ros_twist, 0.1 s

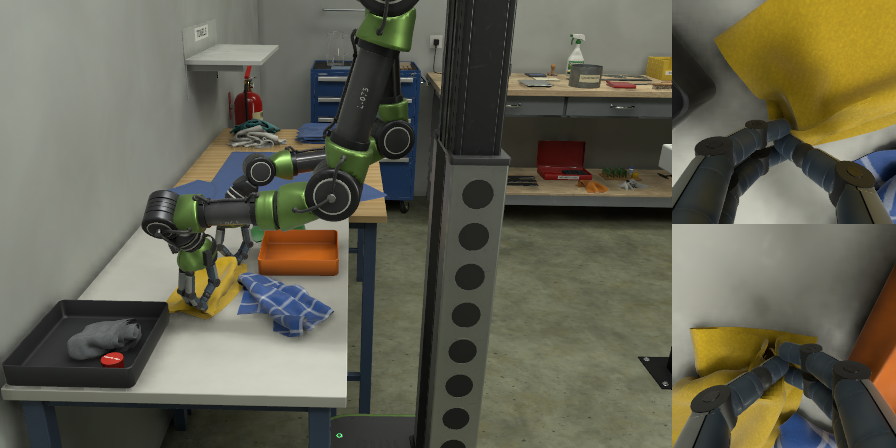R 422 -112 31, 0 0 -100, -92 -39 0, 0, tips 0 -5 145, 12 4 146, -12 5 147. L 457 123 31, 0 0 -100, -66 -75 0, 0, tips 0 1 142, 12 -3 145, -12 -1 146. Base. Camera 164 1305 686, 0 -93 -37, -100 -1 1

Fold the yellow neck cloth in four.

right_twist: {linear: {x: 0.018, y: -0.001, z: -0.021}, angular: {x: 0.00, y: 0.00, z: 0.00}}
right_gripper: {position: 0.000}
right_thumb: {thumb_x: 0.000, thumb_y: 0.000, thumb_z: 0.000}
right_index: {index_x: 0.000, index_y: 0.000, index_z: 0.000}
right_middle: {middle_x: 0.000, middle_y: 0.000, middle_z: 0.000}
left_twist: {linear: {x: 0.017, y: -0.004, z: -0.012}, angular: {x: 0.00, y: 0.02, z: -0.11}}
left_gripper: {position: 0.000}
left_thumb: {thumb_x: 0.000, thumb_y: 0.000, thumb_z: 0.000}
left_index: {index_x: 0.000, index_y: 0.000, index_z: 0.000}
left_middle: {middle_x: 0.000, middle_y: 0.000, middle_z: 0.000}
cmd_vel: {linear: {x: 0.000, y: 0.000}, angular: {z: 0.00}}
